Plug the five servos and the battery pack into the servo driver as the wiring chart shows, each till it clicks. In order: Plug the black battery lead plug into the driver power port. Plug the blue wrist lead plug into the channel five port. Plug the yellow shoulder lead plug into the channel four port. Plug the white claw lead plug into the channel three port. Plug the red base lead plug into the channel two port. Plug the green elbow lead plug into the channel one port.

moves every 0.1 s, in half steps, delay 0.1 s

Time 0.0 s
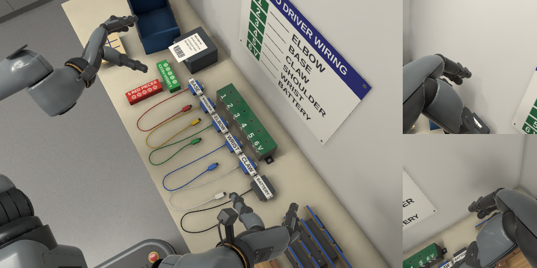C567 R518658279500568574595524478096t517487622i529606624m506607625r482607621e510688192 L451646370574556536525527407096t517513622i529394624m506393625r482393621e340660327

hold
Lm500502500
Lm500519499r501511502
Lm500544486r504542495
Li500501500m500555464r505563468
Lm500542457r504552450
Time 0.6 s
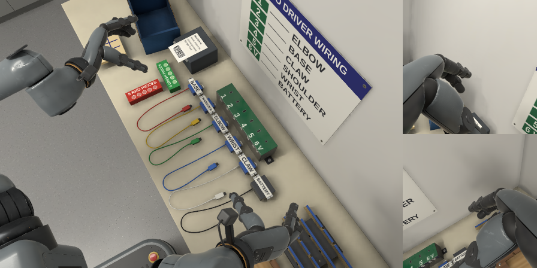C567 R518658279500568574595524478096t517487622i529606624m506607625r482607621e510688192 L451646370574556536525527407076t517513622i529395624m506446601r487448604e340660327

Lm500519469r501525456
hold
Lm500502493r500501493
Li500501501m500500495r500499495
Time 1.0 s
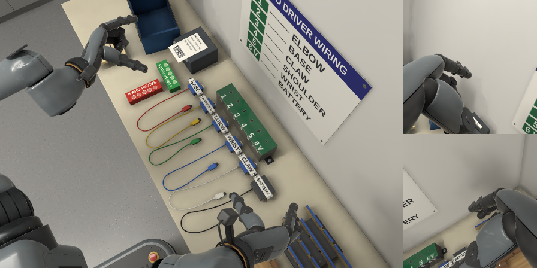C567 R518658279500568574595524478096t517487622i529606624m506607625r482607621e510688192 L451646370574556536525527407071t517513622i529395624m506456579r487461571e340660327

L506506499491498496500t500494502i499511502
L513514500477494490500t500489502i498517500
L524524499464492487500t500488502i499514499
L532534497459492486500t500489499i499510492
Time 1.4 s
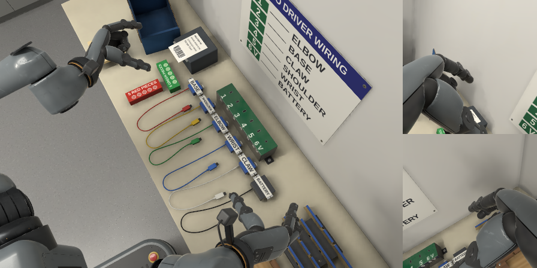C567 R518658279500568574595524478096t517487622i529606624m506607625r482607621e510688192 L454649369577557530529511405053t517503624i527411624m506456575r487460567e343658330

L540540495453492484500t500491494i499510486
L545546490448492482500t500490490i499510486
L544546486445492481500t500488485i499510491
L544548481442492480500t500489488i499510497
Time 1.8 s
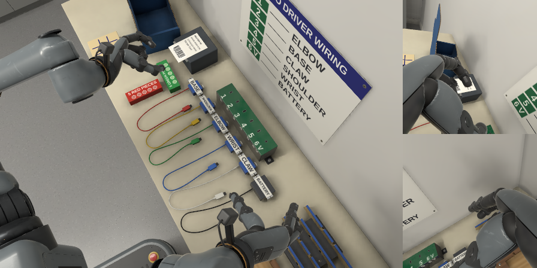C567 R518658279500568574595524478096t517487622i529606624m506607625r482607621e510688192 L465659366584554511534465412030t517487612i527425609m506456575r487460567e349652335

L544546477441492479500t500490493i499511500
L545546474441490479500t500490498i499511500e522476511
L543546471440488480500t500488500i499505500
L541546465440488480500i500504500
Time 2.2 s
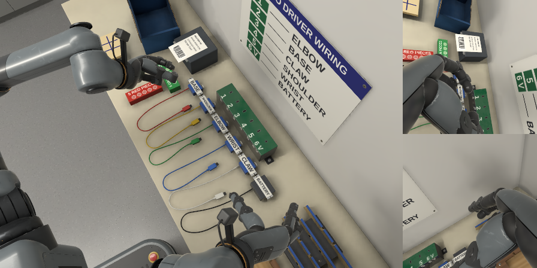C567 R518658279500568574595524478096t517487622i529606624m506607625r482607621e510688192 L475669359591542497531426440012t517474608i525436609m506456575r487460567e354647337

L539544462439488478500t500493500
L538544460441488477500t500504499i499504499m500500499r500500499
L534544457441490479500t501497497i499509495m500500497r500500497
L534542453441490479500t500499500i500499500m500501500r500501500
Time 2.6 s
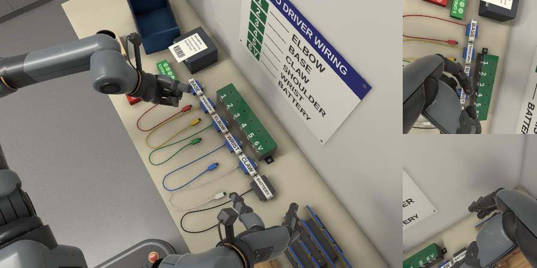C567 R518658279500568574595524478096t517487622i529606624m506607625r482607621e510688192 L484677350597524490522404482005t518471606i525443606m506456573r487460565e357646339

L532542449441490477500i500497501m500500501r500500501
L530542448441492477500t500501500i500498501
L527542448441492477500t500499500i500498501
L525540444441490477500t500499500
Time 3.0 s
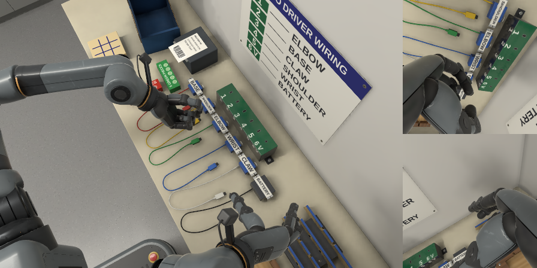C567 R518658279500568574595524478096t517487622i529606624m506607625r482607621e510688192 L490684340599506491508403522006t518470607i525440608m506456575r487460567e358652340

L525540440440490480500
L524540438440490484500
L523538436440488489500
L522536434439484491500
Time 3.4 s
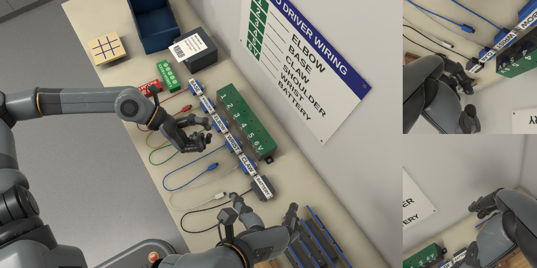C567 R518658279500568573595524478096t517487622i529606624m506607625r482607621e510688192 L495692328600493500494422563006t518469608i525438609m506456575r487460567e359670339

L519536433440482497500
L518534434443480503500
L516534435444478509500
L516532435444478514500
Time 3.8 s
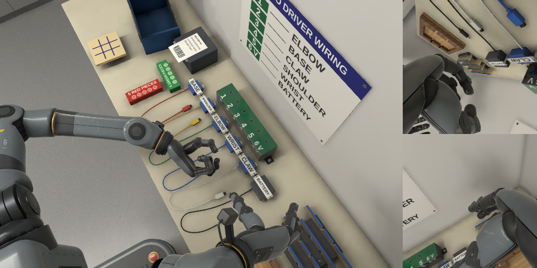C567 R518658279500568573595524478096t517487622i529606624m506607625r482607621e510688192 L500701313598502520483461590006t517469608i525438609m506456575r487460567e362681337

L512532437444476518500
L511532440446476522500
L512532442449476522500
L512534444449476524500
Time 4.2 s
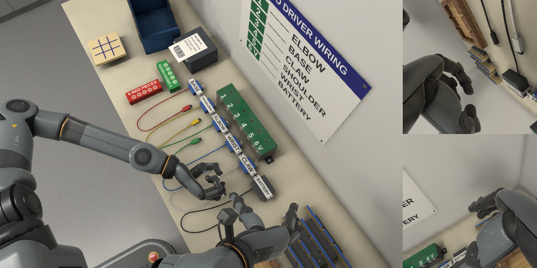C567 R518658279500568573595524478096t517487622i529606624m506607625r482607621e510688192 L503709300591528530470495595006t517469608i525438609m506456575r487460567e371677342

L509538448452478525500
L506542452457480525500
L504544455463480524500
L503544462466482522500
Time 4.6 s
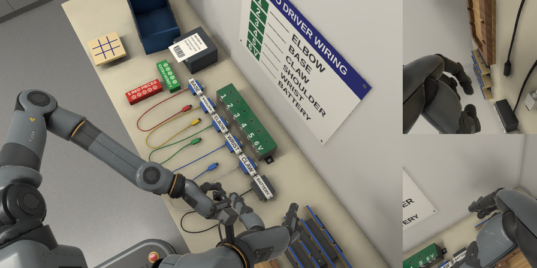C567 R518658279500568573595524478096t517487622i529606624m506607625r482607621e510688192 L504717291580552530456515589006t517469608i525438609m506456575r487460567e382677345

L503540471471486518500
L501536481478490514500
L501532488482492514500
L500524496487494509500
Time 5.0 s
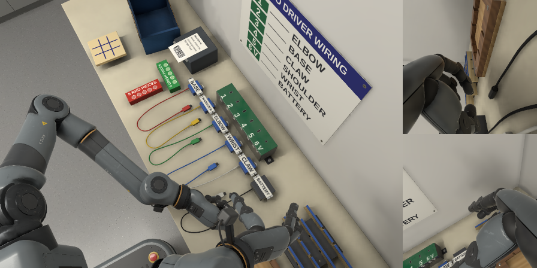C567 R518658279500568574595524478096t517487622i529606624m506607625r482607621e510688192 L504727286570567526446525580006t517469608i525438609m506456575r487460567e386682344

L499514498491498505500
L500506500
hold
hold
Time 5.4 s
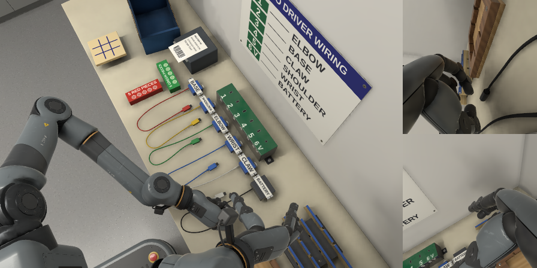C567 R518658279500568574595524478096t517487622i529606624m506607625r482607621e510688192 L504728286569569524445527579006t517469608i525438609m506456575r487460567e386683343

L502502499
L510514493501502502500
L518528484
L519534485500502500500
L513534491
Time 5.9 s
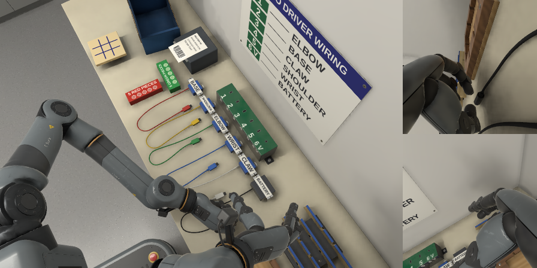C567 R518658279500568574595524478096t517487622i529606624m506607625r482607621e510688192 L508734283568569523446526580006t517469608i525438609m506456575r487460567e390687342

L504522495500502500500
hold
hold
Lt502501501
Lt502498501i500503500
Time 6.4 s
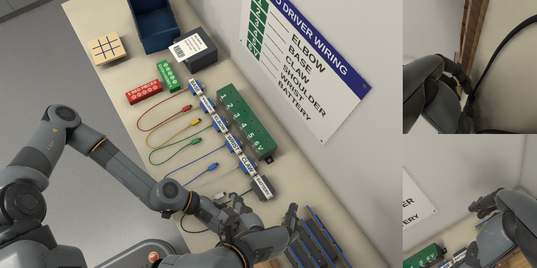C567 R518658279500568574595524478096t517487622i529606624m506607625r482607621e510688192 L508735282569569523447526581005t516469607i525438609m506456575r487460567e391689341

Lt501496501i499505500
hold
Lt501496500i500505500
Li500505500
Lt501500499i500502499
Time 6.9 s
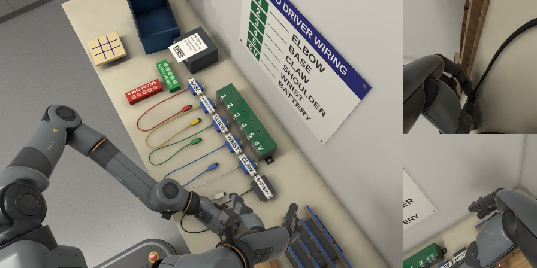C567 R518658279500568574595524478096t517487622i529606624m506607625r482607621e510688192 L508735282569569523447526581000t517465608i525442609m506456575r487460567e391689341

Lt501498498i500504498m500500497r500500497
Lt501495496i499506496
Lt501494497m500500497r500500497
Li499507497m500500497r500500497
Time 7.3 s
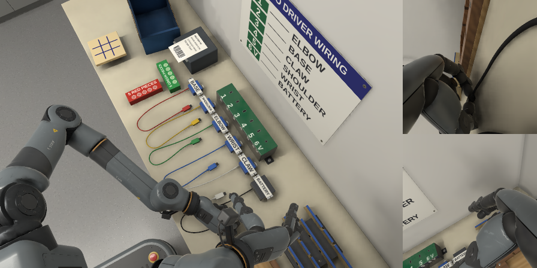C567 R518658279500568574595524478096t517487622i529606624m506607625r482607621e510688192 L508735282569569523447526581000t517464606i525442608m506456572r487460564e391689341

Lm500500497r500500497
Lm500500497r500500497
Lm500500497r500500497
L499504503498498501500t501492497i499509496m500500497
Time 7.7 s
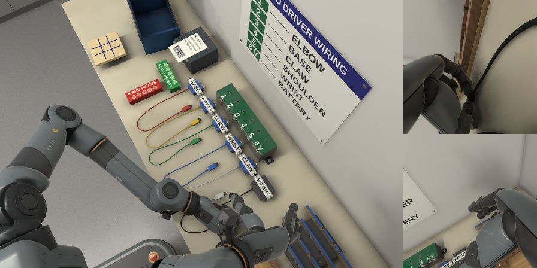C567 R518658279500568574595524478096t517487622i529606624m506607625r482607621e510688192 L508735282569569523447526581000t517464607i525442608m506456568r487460560e391689341

L500486504495494503500t503487494i499514492m500500497r500499498
L501462506487490505500t504483492i499517490m500500497r500499498
L505440506474480507500t504484492i499516490
L506434512464470512500t503489495i499512493m500499498r500499498e506466515
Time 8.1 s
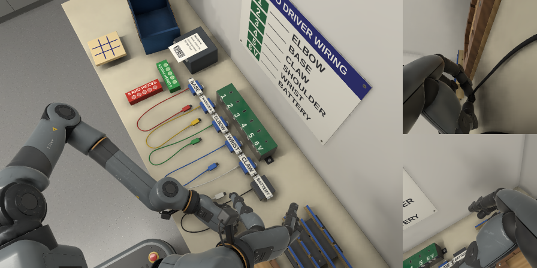C567 R518658279500568574595524478096t517487622i529606624m506607625r482607621e510688192 L508728283564574520439533572000t516464607i525443609m506456565r487459558e391686342

L510432520457468513500t503493497i500508495m500499498
L512436528457466513500t503492496i499509494r500499499
L514442536457466513500t503492497i499508495
L515446542456466514500
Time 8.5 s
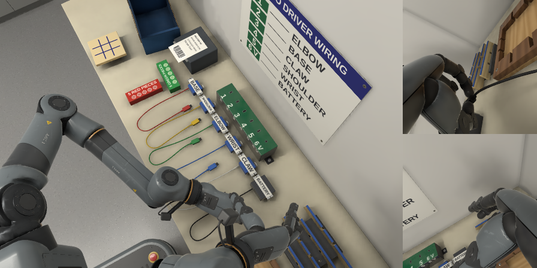C567 R518658279500568574595524478096t517487622i529606624m506607625r482607621e510688192 L510716287553584510423543547000t516464607i525443609m506455563r486458556e391679345

L519454549457466513500
L522460554457466513500
L523468558457466513500
L525472561457466513500
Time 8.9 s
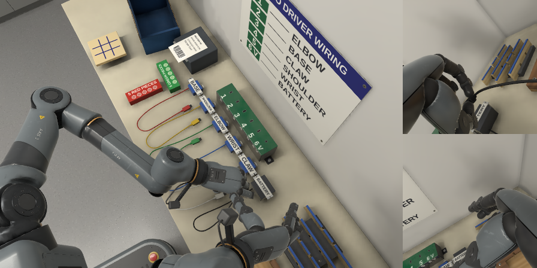C567 R518658279500568574595524478096t517487622i529606624m506607625r482607621e510688192 L514707299541591490409542508000t516464607i525443609m506455563r486457556e391674347

L524478564456466514500e505476506
L524484564457466513500e505478506
L526490563457466513500
L529496564457466513500
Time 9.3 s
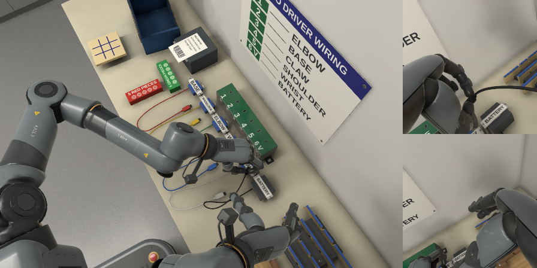C567 R518658279500568574595524478096t517487622i529606624m506607625r482607621e510688192 L520703312535588469408527473000t516464607i525443609m506455563r486457556e393669348

L528500562457466513500t503491496i499509494m500500501
L528506562457466513500
L530512561457466513500t503492497
L531518558457468513500t503491496
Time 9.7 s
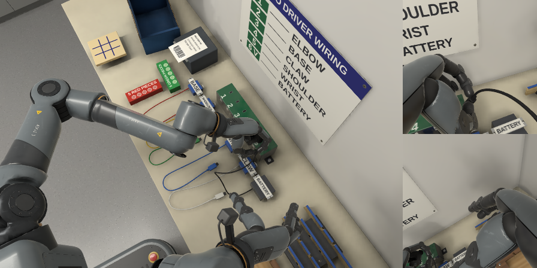C567 R518658279500568574595524478096t517487622i529606624m506607625r482607621e510688192 L526704323535580452415507448000t516464607i525443609m506455564r486457556e397670348

L532526553465472511500
L532536549473478509500t503489495i499511493
L525540534485488506500t503488494i499513492
L515538519t504486493i499514491
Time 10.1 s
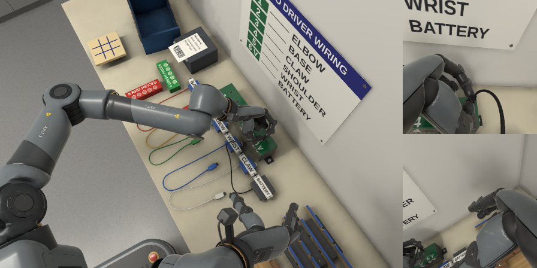C567 R518658279500568574595524478096t517487622i529606624m506607625r482607621e510688192 L533710334538570439425485435000t516464608i525443609m506455564r486457556e404674347

L506524508
Lt503491496i499510494m500500499r500499499
Lt503492497i499508495
hold
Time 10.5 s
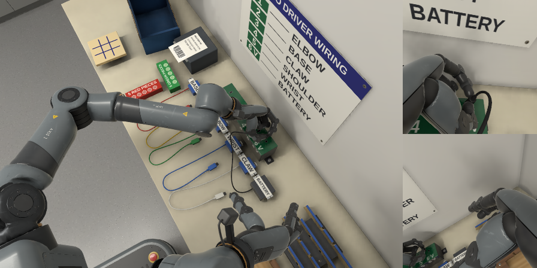C567 R518658279500568574595524478096t517487622i529606624m506607625r482607621e510688192 L535714335539570439426484435000t516464608i525443609m506455563r486457556e405675346

hold
hold
L504502495489500497500e503498501
L507506492481502494500
